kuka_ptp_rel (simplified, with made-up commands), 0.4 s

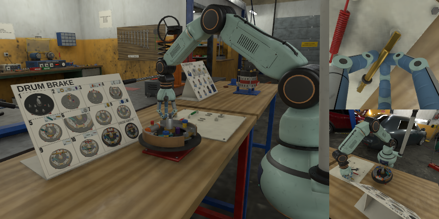R joints 18 44 78 2 52 -19, 558 -186 23, 0 0 -100, 100 -1 0, 5, tips 0 -18 147, 7 5 144, -4 4 145. Torso joints 289. Base. Camera -9 787 355, 49 -83 -25, -86 -51 -1

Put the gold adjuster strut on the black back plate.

PTP_REL {A1 0.08, A2 -0.91, A3 -0.25, A4 -0.04, A5 1.15, A6 -0.01}
GRIP(11.1)
SET_thumb({thumb_x 0.0, thumb_y 1.3, thumb_z -0.8})
SET_index({index_x -1.1, index_y -0.6, index_z -0.7})
SET_middle({middle_x 1.1, middle_y -0.5, middle_z -0.7})
